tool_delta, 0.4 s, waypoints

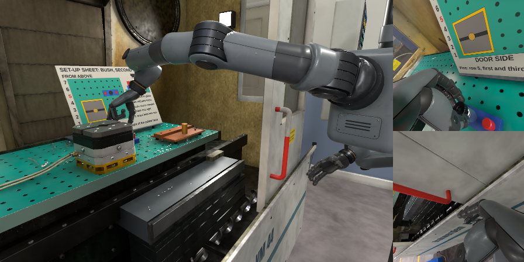R 497 376 827, -57 8 -82, -66 56 50, 96, tips 17 -13 122, 29 106 123, 6 107 125, -18 107 121. L -273 188 829, 0 100 -1, 97 0 25, 19, tips 18 -28 123, 25 -64 125, 6 -64 124, -13 -41 60. Base. Camera 1216, 0 25 97, 100 1 0

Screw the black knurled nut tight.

R500500500500500500500t500500500i500500500m500500500r500500500 L499500500500500577485t500488497i499507498m500504499r500498497 B500500500
